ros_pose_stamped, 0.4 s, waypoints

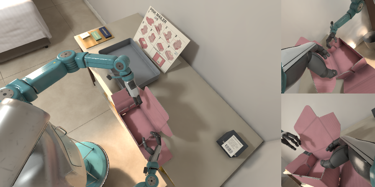R 501 -183 882, 8 98 -17, 99 -7 10, 45, tips 17 23 124, 21 78 126, 5 87 125. L 548 26 982, 5 -10 -99, 5 99 -9, 56, tips 15 -12 124, 21 -82 125, 4 -83 125. Base. Camera 304 -245 1767, 34 31 -89, 79 -60 9
right_pose: {position: {x: 0.5010, y: -0.1828, z: 0.8820}, orientation: {x: -0.535, y: -0.546, z: -0.497, w: 0.411}}
right_gripper: {position: 0.0446}
right_thumb: {thumb_x: 0.0170, thumb_y: 0.0232, thumb_z: 0.1243}
right_index: {index_x: 0.0208, index_y: 0.0782, index_z: 0.1261}
right_middle: {middle_x: 0.0053, middle_y: 0.0875, middle_z: 0.1251}
left_pose: {position: {x: 0.5476, y: 0.0256, z: 0.9817}, orientation: {x: 0.022, y: 0.998, z: -0.048, w: 0.028}}
left_gripper: {position: 0.0557}
left_thumb: {thumb_x: 0.0152, thumb_y: -0.0119, thumb_z: 0.1243}
left_index: {index_x: 0.0208, index_y: -0.0822, index_z: 0.1252}
left_middle: {middle_x: 0.0041, middle_y: -0.0830, middle_z: 0.1251}
base: {forward: 0.0000, left: 0.0000, turn_left: 0.000}

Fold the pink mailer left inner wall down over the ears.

right_pose: {position: {x: 0.5061, y: -0.1816, z: 0.8794}, orientation: {x: -0.528, y: -0.551, z: -0.505, w: 0.403}}
right_gripper: {position: 0.0492}
right_thumb: {thumb_x: 0.0151, thumb_y: 0.0155, thumb_z: 0.1243}
right_index: {index_x: 0.0208, index_y: 0.0806, index_z: 0.1249}
right_middle: {middle_x: 0.0042, middle_y: 0.0816, middle_z: 0.1246}
left_pose: {position: {x: 0.5591, y: 0.1249, z: 0.9663}, orientation: {x: 0.016, y: 0.995, z: -0.102, w: 0.000}}
left_gripper: {position: 0.0563}
left_thumb: {thumb_x: 0.0150, thumb_y: -0.0112, thumb_z: 0.1243}
left_index: {index_x: 0.0214, index_y: -0.0828, index_z: 0.1252}
left_middle: {middle_x: 0.0040, middle_y: -0.0828, middle_z: 0.1251}
base: {forward: -0.0001, left: -0.0001, turn_left: 0.000}
